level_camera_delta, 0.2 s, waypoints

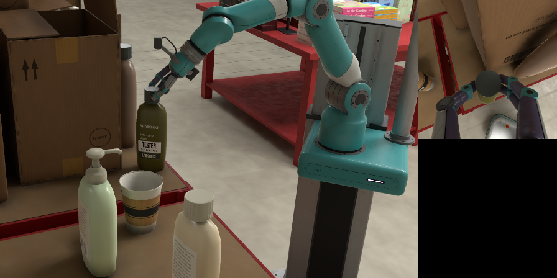R -110 471 1309, -64 76 -9, -14 0 99, 29, tips 0 -21 121, 10 23 123, -10 23 123. Camera 674, 2 41 91, 100 -5 0

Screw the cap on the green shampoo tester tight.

R498509498501528499485t500524489i500479493m500479494
